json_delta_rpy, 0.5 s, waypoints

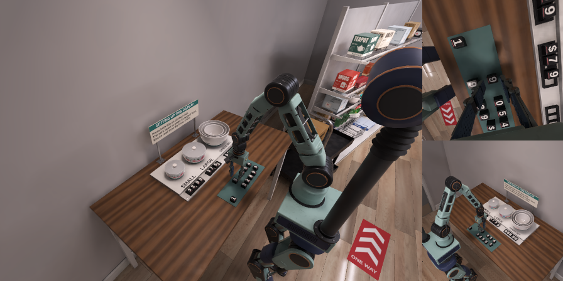R 395 -27 67, 0 0 -100, 100 0 0, 41. Base. Camera 50 694 944, 46 -63 -62, -81 -59 1

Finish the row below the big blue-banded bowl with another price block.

{"arm": {"position": {"x": -0.4, "y": -1.0, "z": -29.3}, "rotation": {"roll": 0.4, "pitch": -0.1, "yaw": -0.1}, "grip": 0.18}, "base": {"forward": 0.3, "left": 0.1, "turn_left": 0.0}}
